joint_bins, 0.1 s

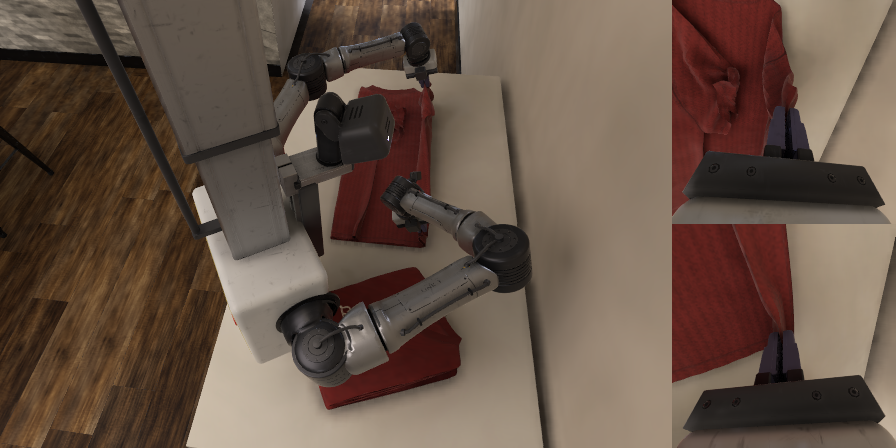R joints 102 3 -111 111 70 -79 50, 440 63 873, 44 -6 -90, 78 -46 42, 4. L joints 92 51 -85 60 83 -76 71, 685 493 969, 36 3 -93, 82 -48 30, 4. Torso joints 229. Base. Camera -40 -516 1905, 21 54 -82, 92 -40 -3

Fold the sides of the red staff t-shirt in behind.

129 126 127 129 127 126 130 2 127 132 130 132 130 129 130 15 128 128 128 128
